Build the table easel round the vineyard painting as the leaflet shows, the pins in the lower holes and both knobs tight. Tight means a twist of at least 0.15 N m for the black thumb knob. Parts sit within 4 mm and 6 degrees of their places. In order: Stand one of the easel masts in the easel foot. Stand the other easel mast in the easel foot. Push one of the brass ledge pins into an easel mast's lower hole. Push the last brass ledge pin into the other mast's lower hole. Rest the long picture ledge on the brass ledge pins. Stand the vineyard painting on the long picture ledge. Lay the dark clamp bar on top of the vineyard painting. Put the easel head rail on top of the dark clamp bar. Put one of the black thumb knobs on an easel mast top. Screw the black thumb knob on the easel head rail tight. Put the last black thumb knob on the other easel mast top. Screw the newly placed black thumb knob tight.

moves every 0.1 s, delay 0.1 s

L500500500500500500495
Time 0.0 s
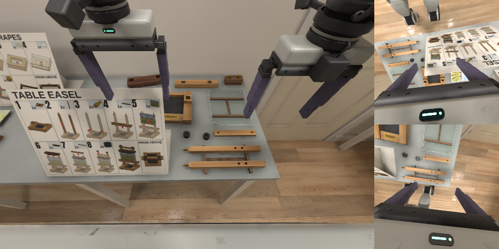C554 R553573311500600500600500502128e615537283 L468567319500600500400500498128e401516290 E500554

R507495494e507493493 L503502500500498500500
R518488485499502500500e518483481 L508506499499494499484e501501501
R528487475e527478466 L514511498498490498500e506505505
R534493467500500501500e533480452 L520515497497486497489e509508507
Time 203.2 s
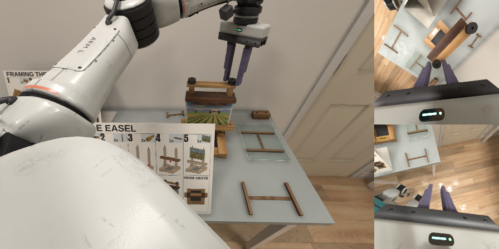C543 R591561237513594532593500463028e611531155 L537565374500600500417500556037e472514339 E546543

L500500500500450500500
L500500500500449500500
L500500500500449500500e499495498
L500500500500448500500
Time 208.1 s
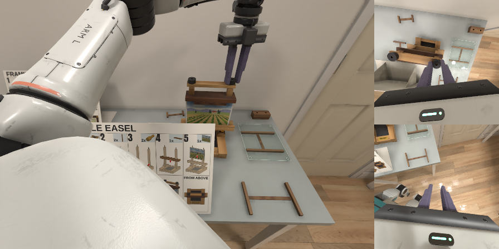C543 R591561237513594532593500463028e611531155 L537565374499600500600501495027e473507337 E546543

L501500500500554500500
L501500500500554500500
L500500500500554500500
L501500500499554499500
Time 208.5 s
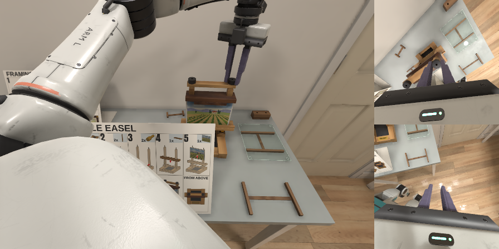C543 R591561237513594532593500463028e611531155 L537565374500600501565501424027e472509338 E546543

L501500500499555500500
L501500499500555500500
L501500499500554499500
L501500500499554500500e499501499
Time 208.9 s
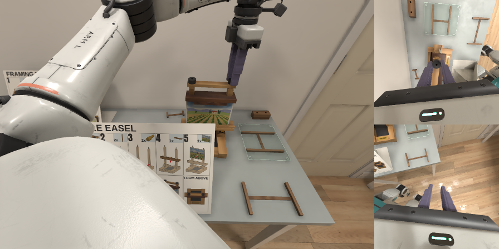C543 R591561237513594532593500463028e611531155 L537565374500600501488501401027e472511339 E546543

L501500500499554500500
L501500499500555500500
L500500499500555500500
L500500499499554500500
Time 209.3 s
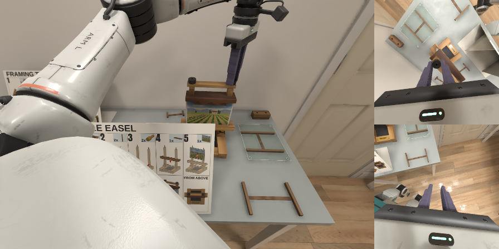C543 R591561237513594532593500463028e611531155 L537565374500600501419501441027e472512339 E546543

L501500500499554500500
L501500499500554500500
L500500499500554500500
L500500499500555500500
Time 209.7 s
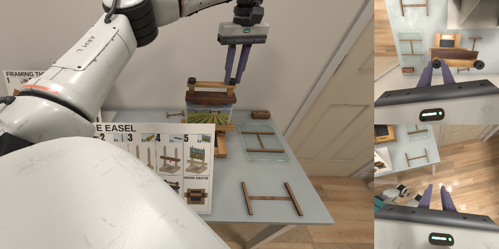C543 R591561237513594532593500463028e611531155 L537565374500600500402500518027e472514339 E546543

L500499500500555500500e502499500
L500499500500551500500
L500499500500544500500
L500499500500531500500
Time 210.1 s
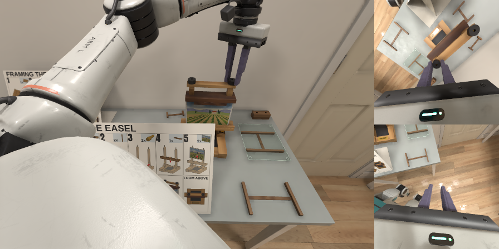C543 R591561237513594532593500463028e611531155 L537565374500600500433500574027e472514339 E546543

L500499500500514500500
hold
hold
L500499500500500500515
L500499500500500500509
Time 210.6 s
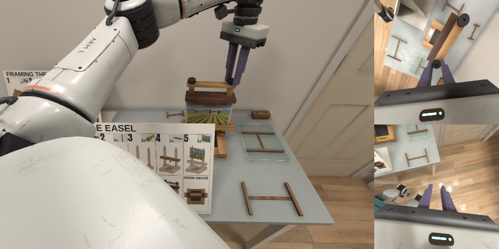C543 R591561237513594532593500463028e611531155 L537565374500600500443500582027e473514339 E546543

hold
hold
L500501500500497500500
L500501500500485500500
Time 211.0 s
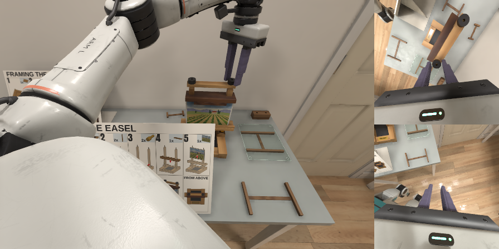C543 R591561237513594532593500463028e611531155 L537565374500600500442500582036e473514339 E546543

L500500500500470500500
L500500500500458500500
L500500500500451500500
L500500500500449500500
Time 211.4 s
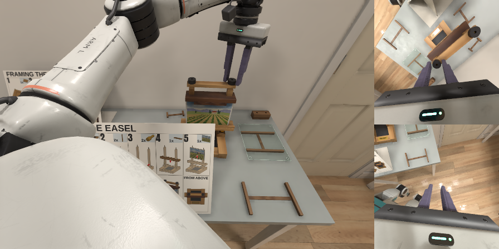C543 R591561237513594532593500463028e611531155 L537565374500600500410500545036e472514339 E546543

L500500500500448500500e499495498
L500500500500448500500
L500500500500448500500
L500500500500448499500
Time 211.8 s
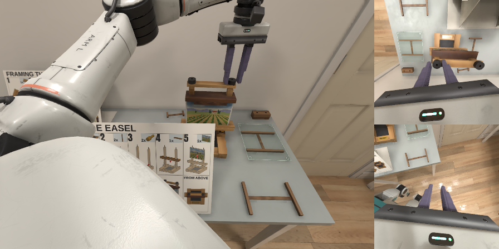C543 R591561237513594532593500463028e611531155 L537565374500600500409500459036e473512339 E546543

L500500500500448499500
L500500500500448500500
L500500500500448500500
L500500500500448500500e499494498
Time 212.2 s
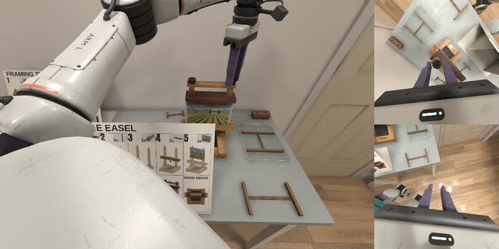C543 R591561237513594532593500463028e611531155 L537565374500600500455500411036e472511339 E546543

L500500500500448500500
L500500500500448500500
L500500500500448499500
L500499500500448499500
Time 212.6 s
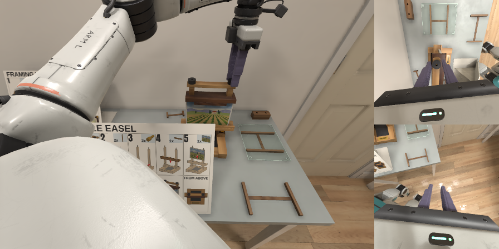C543 R591561237513594532593500463028e611531155 L537565374500600500541500409036e472510338 E546543

L499500500500448500500
L500500500500448500500
L501500500500448500500e502494497
L500500500500449500500
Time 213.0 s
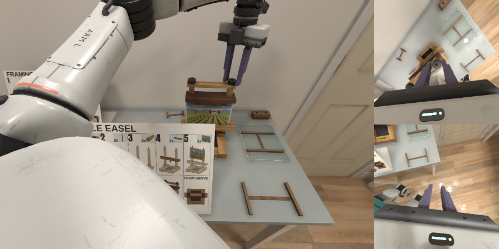C543 R591561237513594532593500463028e611531155 L537565374500600500590500455036e472508337 E546543

L500500500500449500500
L500500500500448500500
L500500500500448500500
L500500500500448500500
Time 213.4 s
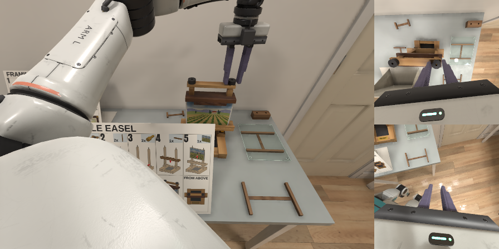C543 R591561237513594532593500463028e611531155 L537565374500600500591500540036e473507337 E546543

L500500500500448500500
L500500500500448500500
L500500500500448500500e502493496
L500500500500448500500
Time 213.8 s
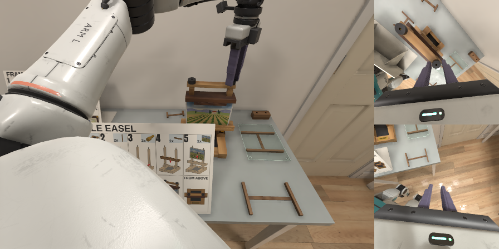C543 R591561237513594532593500463028e611531155 L537565374500600500545500589036e473505336 E546543

L500499500500450500500
L500500500499463500500
L500501500500477500500
L500501500500489500500
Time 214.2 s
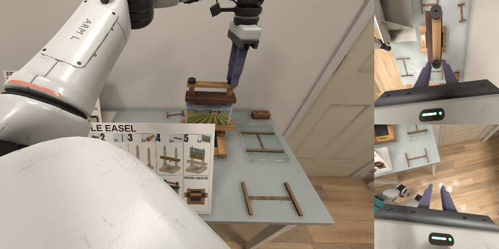C543 R591561237513594532593500463028e611531155 L537565374500600500480500598036e474503335 E546543

hold
hold
L500500500500500500464
hold
hold
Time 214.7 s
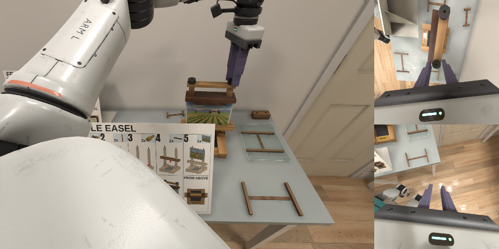C543 R591561237513594532593500463028e611531155 L537565374500600500477500597036e474503335 E546543

hold
hold
hold
L500500500500503500500
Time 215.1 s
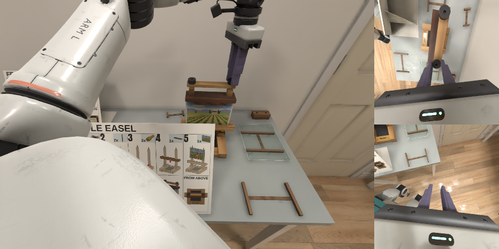C543 R591561237513594532593500463028e611531155 L537565374500600500477500597027e474503335 E546543

L500500500500516500500
L500500500500531500500
L500500500500544500500
L500500500500551500500
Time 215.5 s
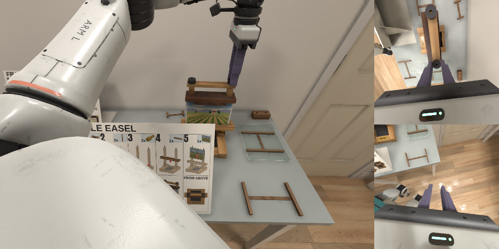C543 R591561237513594532593500463028e611531155 L537565374500600500519500598027e473505335 E546543

L500500500500553500500
L500500500500554500500
L500500500500555500500
L500500500500555500500e498501500
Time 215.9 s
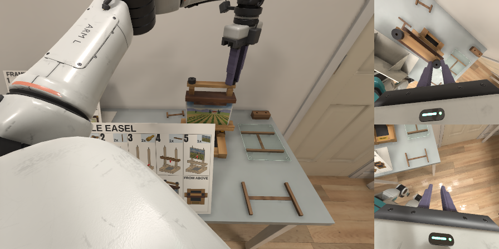C543 R591561237513594532593500463028e611531155 L537565374499600500584501554027e473507337 E546543

L500500500500554500500
L500500500500554500500
L500500500500554500500
L501500500500554500500
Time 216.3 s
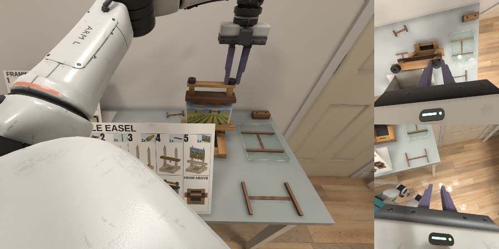C543 R591561237513594532593500463028e611531155 L537565374499600500597501475027e473508337 E546543

L501500500500554500500
L501500500500555500500
L501500500500555500500
L501500499500554500500
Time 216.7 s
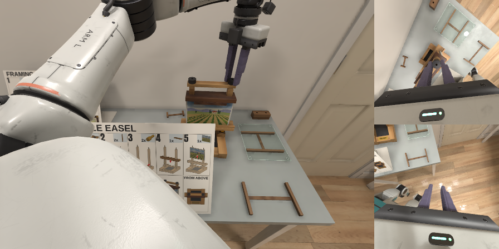C543 R591561237513594532593500463028e611531155 L537565374500600501539501408027e472510338 E546543

L501500499500554500500e501501501
L501500500499555500500
L501500500499555500500
L501500499500554500500
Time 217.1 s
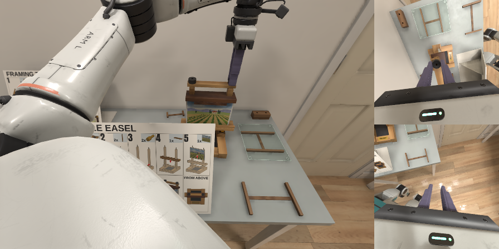C543 R591561237513594532593500463028e611531155 L537565374500600500468500405027e472511339 E546543

L501500499500554500500
L501500499500554500500
L501500499499554500500
L501500499500555500500e501500500
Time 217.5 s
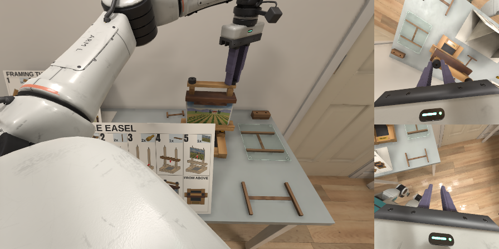C543 R591561237513594532593500463028e611531155 L537565374500600500409500458027e472513339 E546543

L500500499500555500500
L500500499500554500500
L500500500500554500500
L500499500500553500500
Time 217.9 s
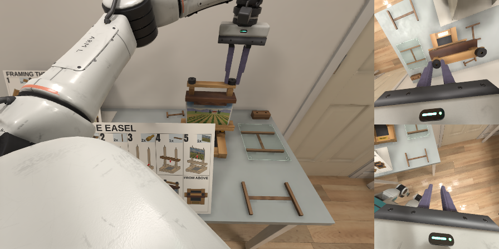C543 R591561237513594532593500463028e611531155 L537565374500600500412500547027e472514339 E546543

L500499500500548500500
L500499500500539500500
L500499500500523500500
hold
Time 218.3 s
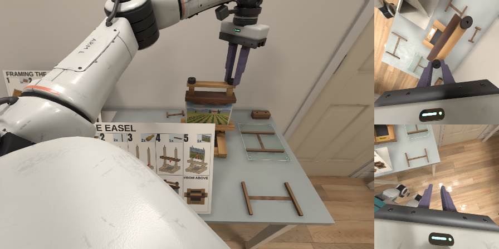C543 R591561237513594532593500463028e611531155 L537565374500600500443500582027e472515340 E546543

hold
hold
L500499499500500500515
L500499499500500500509
hold
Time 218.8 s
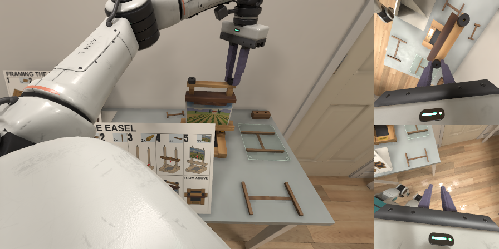C543 R591561237513594532593500463028e611531155 L537565374500600500443500582042e472515340 E546543

L500500500
L500501500500492500500
L500501500500477500500
L500500500500463500500e501495499
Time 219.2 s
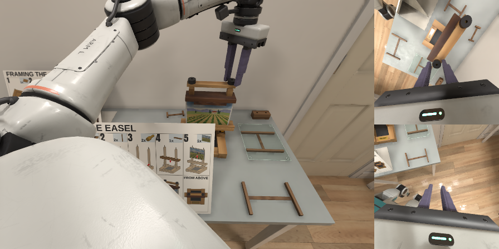C543 R591561237513594532593500463028e611531155 L537565374500600500425500567036e472515340 E546543

L500500500500454500500
L500500500500450500500
L500500500499448500500
L500500500500448500500
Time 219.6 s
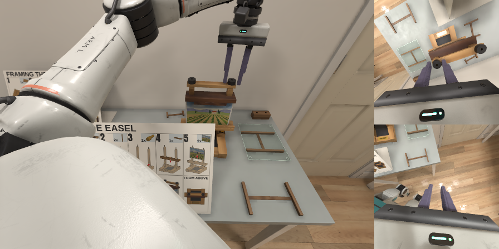C543 R591561237513594532593500463028e611531155 L537565374500600500400500497036e472513339 E546543

L500500500500448500500
L500500501500448500500
L500500501500448500500e499495498
L500500500500448500500
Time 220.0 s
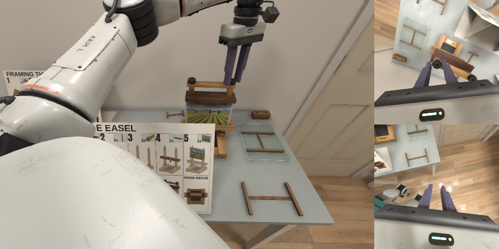C543 R591561237513594532593500463028e611531155 L537565374500600500431500427036e472512339 E546543

L500499499500448499500
L500500500500448499500
L500500501500448500500
L500500500500448500500
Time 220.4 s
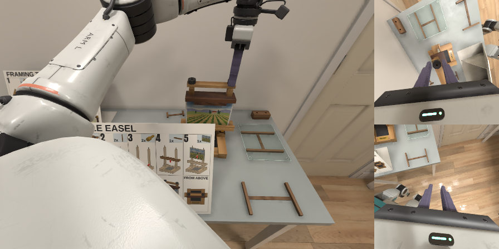C543 R591561237513594532593500463028e611531155 L537565374500600500493500400036e472511338 E546543

L500500499500448500500
L499500500500448500500e500495498
L500500501500448500500
L501500500500448500500
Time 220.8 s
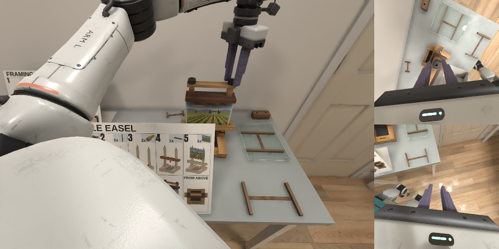C543 R591561237513594532593500463028e611531155 L537565374500600500573500431036e472509338 E546543

L500500500500449500500
L500500500500449500500
L500500500500448500500
L500499500500448500500e501493497
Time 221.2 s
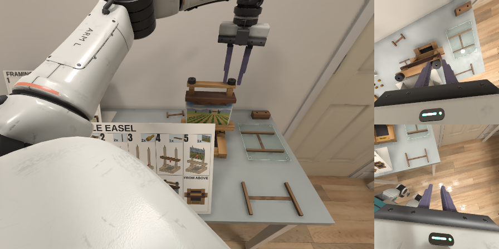C543 R591561237513594532593500463028e611531155 L537565374500600500600500502036e473508337 E546543

L500499500500448500500
L500500500500448500500
L500501500500448500500
L500500500500448500500
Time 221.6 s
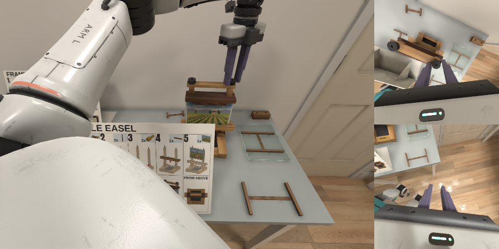C543 R591561237513594532593500463028e611531155 L537565374500600500576500565036e473506336 E546543

L500500500500448500500
L500500500500448500500
L500500500500448500500
L500500500500456500500e502494496
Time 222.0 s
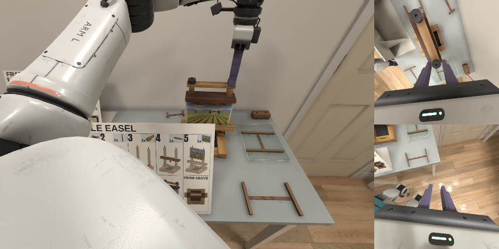C543 R591561237513594532593500463028e611531155 L537565374500600500507500600036e473505336 E546543

L500500499500470500500
L500500500500483500500
hold
hold
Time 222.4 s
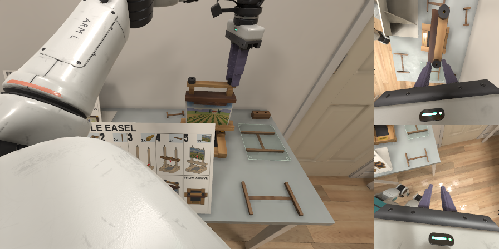C543 R591561237513594532593500463028e611531155 L537565374500600500477500597036e473503335 E546543

hold
L500500500500500500464
hold
hold
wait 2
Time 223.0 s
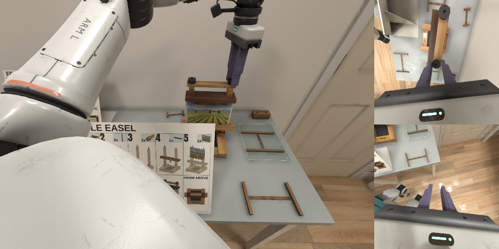C543 R591561237513594532593500463028e611531155 L537565374500600500477500597026e473503335 E546543

hold
L500500500500509500500
L500500500500524500500
L500500500500538500500
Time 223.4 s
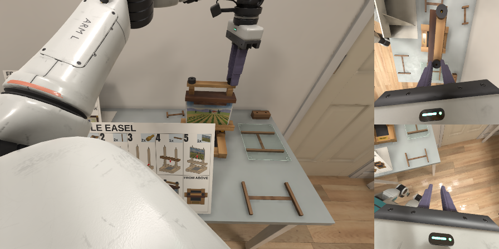C543 R591561237513594532593500463028e611531155 L537565374500600500501500600026e473504335 E546543

L500500500500548500500
L500500500500553500500
L500500500500554500500
L500500500500554500500
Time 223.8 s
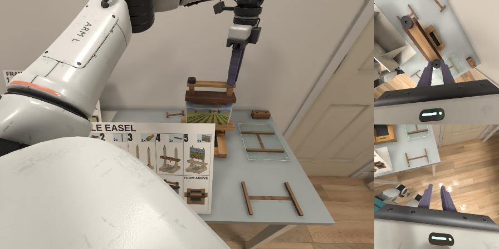C543 R591561237513594532593500463028e611531155 L537565374500600500572500570026e473506336 E546543

L500500500500554500500
L500500500500554500500
L500500500500554500500e499501501
L500500500500554500500
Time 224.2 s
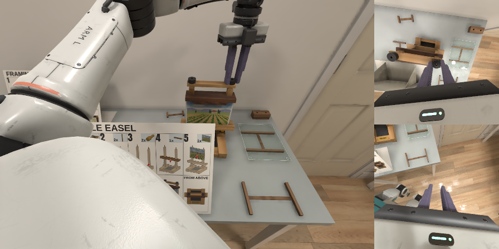C543 R591561237513594532593500463028e611531155 L537565374500600500600500495026e473508337 E546543

L501500500500555500500
L501500500500555500500
L501500500500554500500
L501500500500554500500
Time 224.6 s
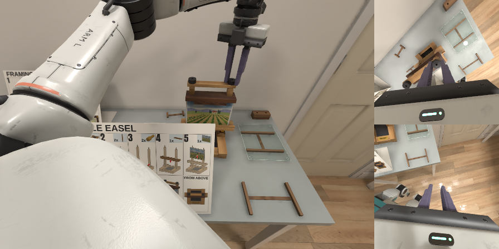C543 R591561237513594532593500463028e611531155 L537565374500600500572500431026e472510338 E546543

L501500499500554500500
L501500499500555500500
L501500500500555500500e500500500
L501500500500554500500
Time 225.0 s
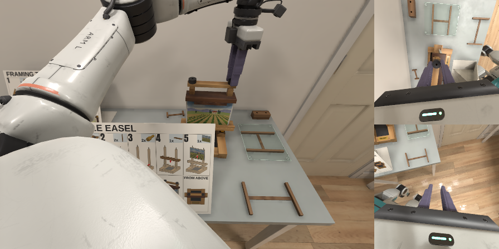C543 R591561237513594532593500463028e611531155 L537566374500600500498500400026e472511338 E546543

L501500499500554500500
L501500499499555500500
L501500499499555500500
L501500499500554500500
